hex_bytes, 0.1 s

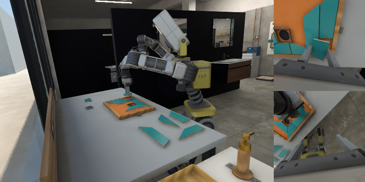R 44 142 1253, 0 100 0, 8 0 100, 110. L -98 320 1174, 1 100 0, -28 1 96, 49. Base. Camera 386, -2 25 97, 100 8 0

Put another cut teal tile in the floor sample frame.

8008008008008008000007F084E83B803801767A23800800800
